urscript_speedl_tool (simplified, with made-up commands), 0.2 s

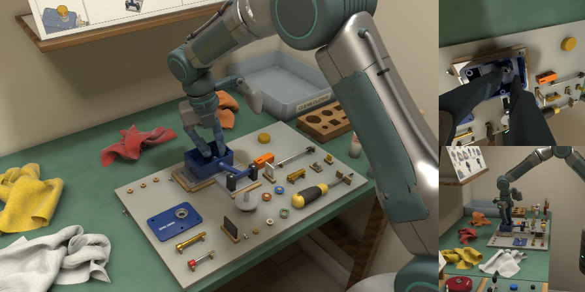R 1 613 796, 24 97 3, 96 -24 12, 19. Base. Camera 695, 0 60 80, 100 0 0

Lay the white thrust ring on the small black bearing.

speedl(in_tool([-0.024, 0.021, -0.036, 0.00, -0.04, 0.13]), a=5)
rq_move(202)
set_base([0.000, 0.000, 0.00])
